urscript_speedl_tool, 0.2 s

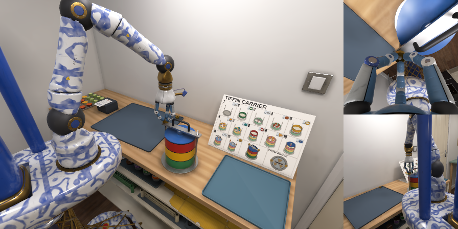R -28 420 706, -1 100 1, -24 1 -97, 13, tips 0 -15 147, 12 7 146, -12 7 146. Base. Camera 648, 0 50 87, 100 0 0

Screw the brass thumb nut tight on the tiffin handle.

speedl(in_tool([0.001, -0.002, 0.000, 0.01, 0.02, 2.08]), a=5)
rq_move(226)
set_thumb([0.000, 0.000, 0.000])
set_index([0.000, 0.000, 0.000])
set_middle([0.000, 0.000, 0.000])
set_base([0.000, 0.000, 0.00])
